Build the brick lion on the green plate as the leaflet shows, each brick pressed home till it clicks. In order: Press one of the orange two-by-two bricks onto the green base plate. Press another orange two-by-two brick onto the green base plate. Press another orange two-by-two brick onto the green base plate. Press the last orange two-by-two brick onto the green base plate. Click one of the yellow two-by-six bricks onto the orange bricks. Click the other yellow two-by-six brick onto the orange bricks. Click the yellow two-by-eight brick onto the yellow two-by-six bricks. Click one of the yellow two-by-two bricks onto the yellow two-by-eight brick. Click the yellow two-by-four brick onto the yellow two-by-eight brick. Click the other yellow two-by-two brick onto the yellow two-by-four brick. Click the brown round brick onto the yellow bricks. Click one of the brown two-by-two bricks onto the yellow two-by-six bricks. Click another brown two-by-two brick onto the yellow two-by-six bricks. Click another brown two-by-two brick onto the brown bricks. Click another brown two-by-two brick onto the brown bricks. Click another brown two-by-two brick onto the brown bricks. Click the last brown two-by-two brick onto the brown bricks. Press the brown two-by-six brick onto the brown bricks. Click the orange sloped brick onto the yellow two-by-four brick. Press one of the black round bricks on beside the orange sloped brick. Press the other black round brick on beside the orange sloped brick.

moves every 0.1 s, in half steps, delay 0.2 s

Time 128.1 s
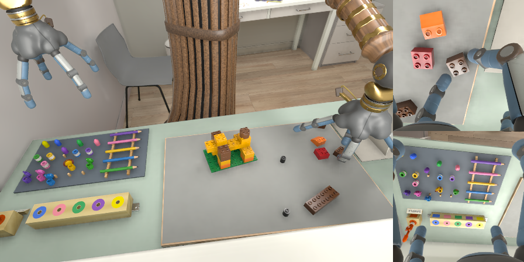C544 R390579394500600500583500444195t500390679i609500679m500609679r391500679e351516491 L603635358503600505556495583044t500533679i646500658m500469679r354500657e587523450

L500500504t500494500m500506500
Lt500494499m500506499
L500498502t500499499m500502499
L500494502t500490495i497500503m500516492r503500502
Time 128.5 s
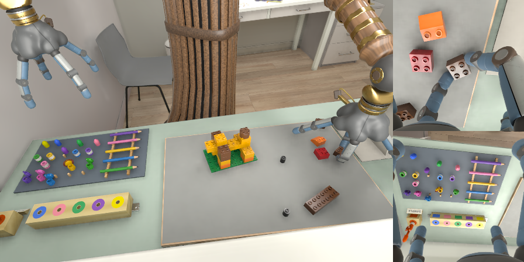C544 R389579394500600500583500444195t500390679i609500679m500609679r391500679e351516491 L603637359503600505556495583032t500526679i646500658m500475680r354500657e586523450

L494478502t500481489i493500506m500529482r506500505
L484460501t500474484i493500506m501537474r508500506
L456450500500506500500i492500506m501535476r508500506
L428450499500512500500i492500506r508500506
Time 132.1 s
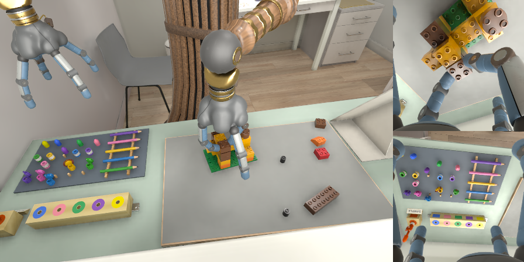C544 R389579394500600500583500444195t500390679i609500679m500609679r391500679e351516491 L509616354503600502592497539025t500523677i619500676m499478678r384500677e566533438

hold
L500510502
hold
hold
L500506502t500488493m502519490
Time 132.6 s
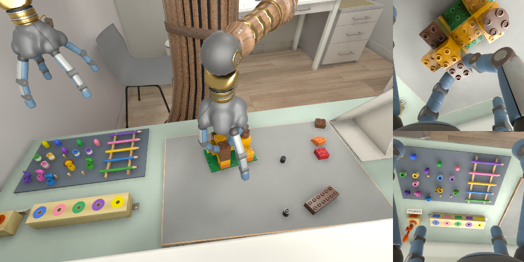C544 R389579394500600500583500444195t500390679i609500679m500609679r391500679e351516490 L509617354503600502592497539025t500523677i619500676m500478677r384500677e566534438

L500502502t500501500m500501500
L500502502m500499500
Lt500501500m500498500
L502498504t500501500m500498500
L500492504t500502500m500498500
L500474502t500509500i511500494m500490500r488500493
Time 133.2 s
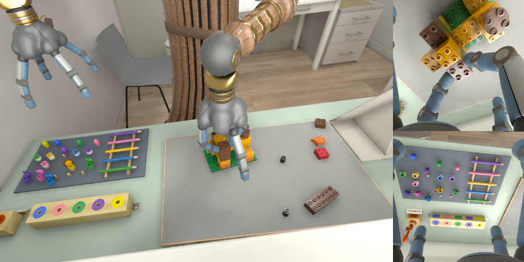C544 R389579393500600500583500444195t500390679i609500679m500609679r391500679e351516490 L509617354503600502592496539029t500526678i619500676m500476678r384500677e566534438

L500450502t500510500i516500490m500488500r483500491
L508428506500498500500t500508501i520500487m500490501r477500485
L518416511500494500500i516500488r482500488e522490501
L539428521500486500500i511500491r487500490
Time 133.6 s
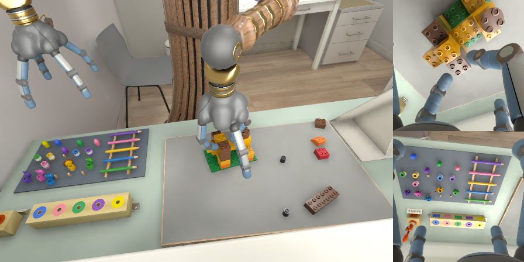C544 R389579394500600500583500444195t500390679i609500679m500609679r391500679e351516491 L509609354503600502592497540048t500534678i630500670m500467678r372500671e568533439

L563448530500476500500i506500495r492500494
L577470535500468502500r497500497
L581486537500462502500r498500498
L582494539502462500500i504500497
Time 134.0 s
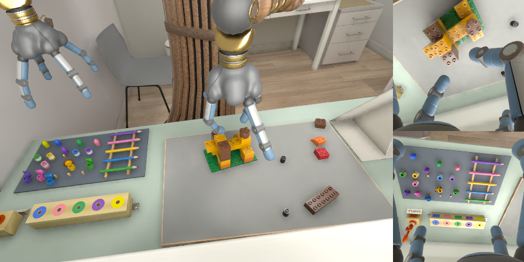C544 R390579394500600500583500444195t500390679i609500679m500609679r391500679e351516491 L519596359502600501586497552053t500536679i642500662m500464679r356500659e575530448

L582498539502462500500
L583500537500462500500
L583500537500462500500e514488558
L582498539500462500500
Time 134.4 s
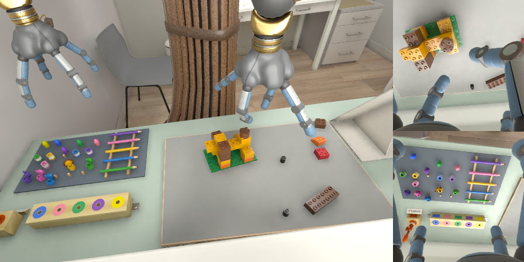C544 R390579394500600500583500444195t500390679i609500679m500609679r391500679e351516491 L535595366501600502570498572053t500537679i645500658m500464679r355500658e578529459

L582498539500462500500
L583498537500462500500
L583498537500462500500
L581498537500462498500
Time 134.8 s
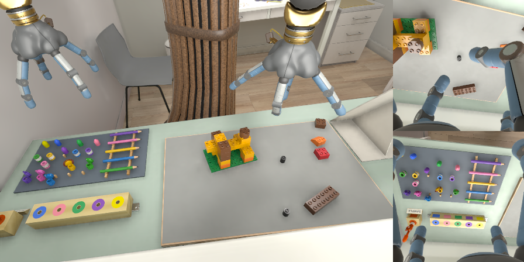C544 R390579394500600500583500444195t500390679i609500679m500609679r391500679e351516490 L555595374500600501543499590053t500537679i646500657m500464679r355500658e580526477

L582498539500462498500
L584500539500462500500
L584500539500462500500
L581502537500464498500e491496528
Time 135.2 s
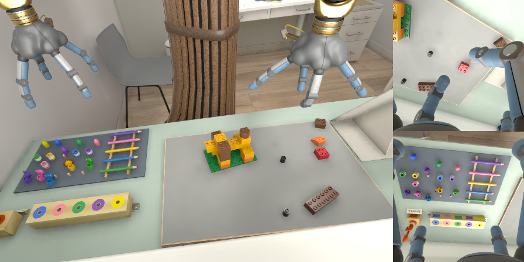C544 R389579394500600500583500444195t500390679i609500679m500609679r391500679e351516490 L574595382499600501514499599053t500537679i646500657m500464679r355500658e577525487

L579508537500464498500e491496524
L577522535500464498500
L565538532498466500500
L545560522498474498500
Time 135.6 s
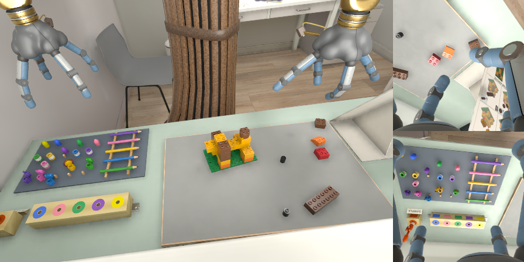C544 R389579394500600500583500444195t500390679i609500679m500609679r391500679e351516490 L590596389499600501490499599053t500537679i646500657m500464679r355500658e575525492

L525580513500484498500
L508596506500492498500
L500600502
L498584502
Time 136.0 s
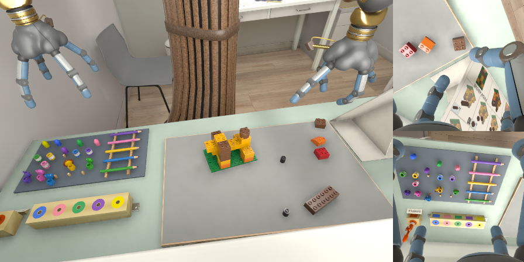C544 R390579394500600500583500444195t500390679i609500679m500609679r391500679e351516490 L600609394499600500470500595053t500537679i646500657m500464679r355500658e571527493

L498558502
L498528502
L498508502
hold
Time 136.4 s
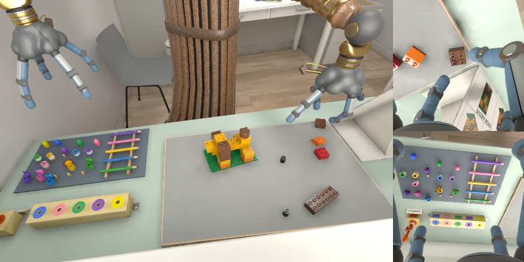C544 R390579393500600500583500444195t500390679i609500679m500609679r391500679e351516490 L601627394499600500469500595053t500536679i646500657m500464679r355500658e567530489

hold
L500514502t500497500m500503500
L500530502t500495500m500505500
L500532502t500495500
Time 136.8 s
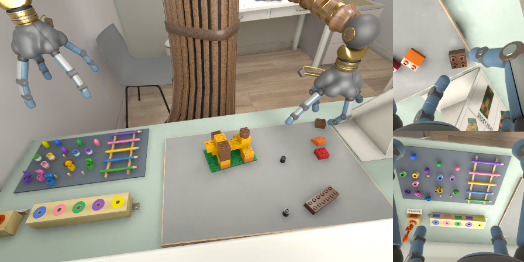C544 R389579394500600500583500444195t500390679i609500679m500609679r391500679e351516490 L601629394500600500469500595053t500536679i646500657m500464679r355500658e567531488

L500524502t500495500m500505500
L498514502t500495500m500505500
L498506502t500495500m500505500
Lt500495500m500505500
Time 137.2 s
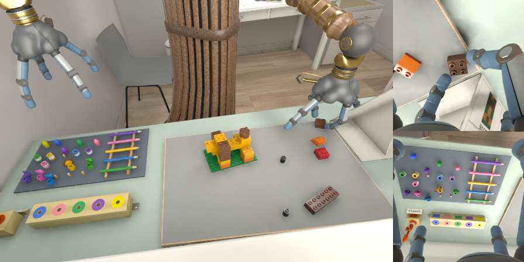C544 R390579394500600500583500444195t500390679i609500679m500609679r391500679e351516490 L601635394500600500469500595043t500531679i646500657m500469679r355500658e566532486

L500500502t500495500m500505500
L500498502t500495500m500506500
L500494502t500496498i499500501m500507497
L500474502t500486492i494500505m500522488r505500504
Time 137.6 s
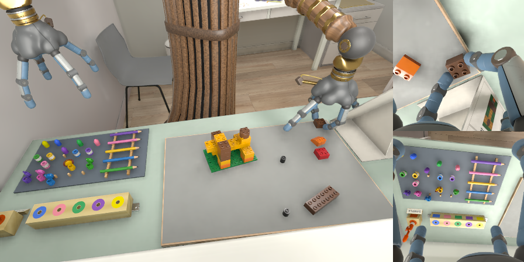C544 R389579394500600500583500444195t500390679i609500679m500609679r391500679e351516490 L601636394500600500469500595032t500525679i646500657m500473679r355500658e566532486

L498450502t500477485i493500506m501534477r508500506e515490515
L500422504t500474484i492500506m501536475r508500506
L500400504500502500500i492500506m502536475r508500506
L500390502500508500500i492500506m503536476r508500506
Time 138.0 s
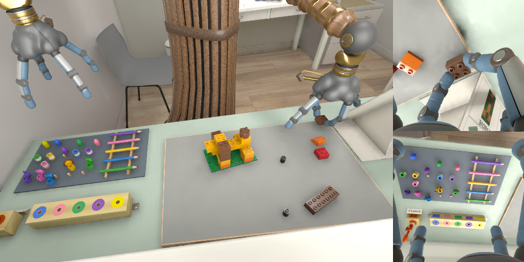C544 R390579394500600500583500444195t500390679i609500679m500609679r391500679e351516490 L600631393500600500469500595027t500523678i642500661m499476678r358500661e567531488

L498390502500514502500i492500505r508500505
L484406499502522502500i492500505r508500505
L466428495502530500500i492500505r508500505
L444454488500534500500i492500505m504535476r508500505
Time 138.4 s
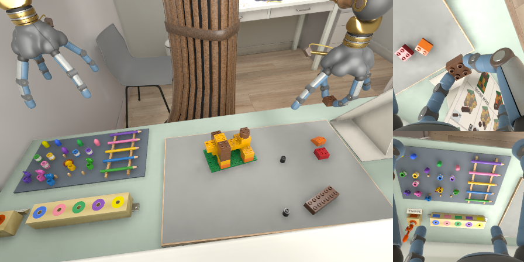C544 R389579394500600500583500444195t500390679i609500679m500609679r391500679e351516490 L600608394500600499474501597026t500523678i633500668m497477678r368500668e572526494

L423474485500536502500i491500505r509500505
L411494483500538502500i491500504r509500504
L409506483500538502500
L411512483500538500500i495500502m505536476r504500502e515498475
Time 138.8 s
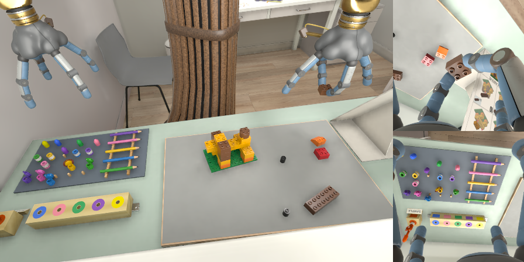C544 R390579394500600500583500444195t500390679i609500679m500609679r391500679e351516490 L589597391500600500498500600026t500522678i623500674m498477678r377500674e576523495

L411512481500538500500e517500469
L409512481500538502500
L409512483500538502500
L411512483500538502500
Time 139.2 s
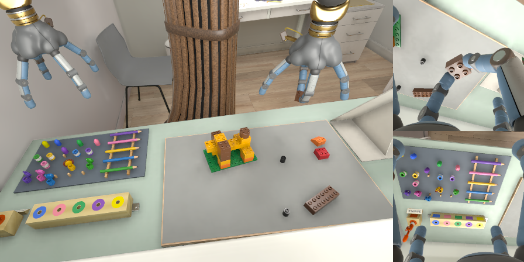C544 R389579394500600500583500444195t500390679i609500679m500609679r391500679e351516490 L567600386500600500531500595026t500523678i616500677m499477678r384500677e580523488

L411510483500536502500
L411510483500536500500
L411512483500538500500
L409512483500538502500
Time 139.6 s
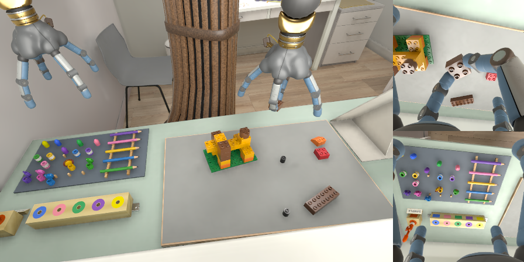C544 R389579394500600500583500444195t500390679i609500679m500609679r391500679e351516490 L549603382500600501554500584026t500523678i615500677m499477678r384500677e580525481

L411512483498538502500
L411512483498538500500e486514440
L409512481498536500500
L407516479500532500500
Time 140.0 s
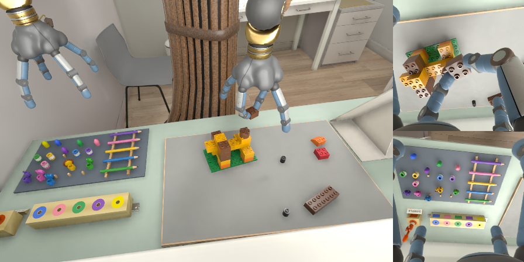C544 R389579394500600500583500444195t500390679i609500679m500609679r391500679e351516490 L528606377500600501578500563026t500523678i615500677m499477678r384500677e578529466

L407520479500526502500
L429524483498516502500
L460524488498506500500
L484514493
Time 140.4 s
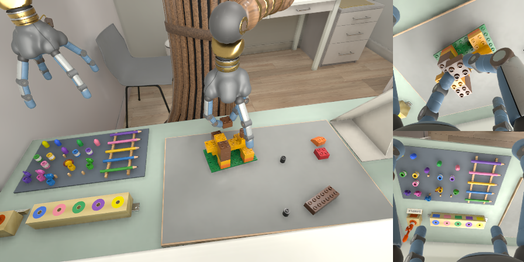C544 R389579394500600500583500444195t500390679i609500679m500609679r391500679e351516490 L510610373500600501589500545026t500523678i615500677m499477678r384500677e571533457

hold
hold
hold
L500500498500496500500
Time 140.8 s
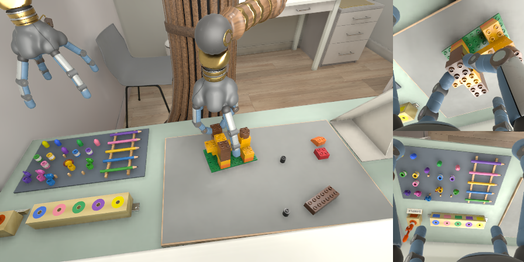C544 R389579394500600500583500444195t500390679i609500679m500609679r391500679e351516491 L504613371500600501591500542026t500523678i615500677m499477678r384500677e566535454

L498502496502492500500
L498502498502492500500
L500504500
L502504502
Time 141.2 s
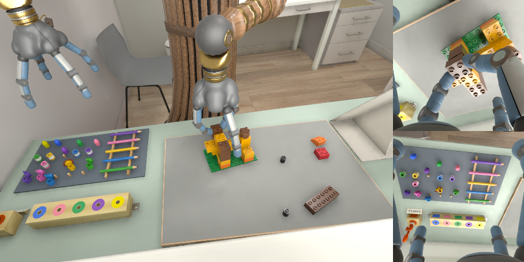C544 R389579394500600500583500444195t500390679i609500679m500609679r391500679e351516490 L504614370500600501589500545026t500523678i615500677m499477678r384500677e565536454

L502504504
L504502502
L506500500
hold
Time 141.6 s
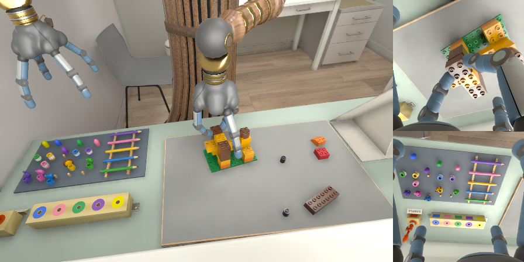C544 R389579394500600500583500444195t500390679i609500679m500609679r391500679e351516491 L504615370500600502589499547026t500523678i615500677m499477678r384500677e564536454

L498498502
L498500502
L498504504t499475485m505535476
L500510504
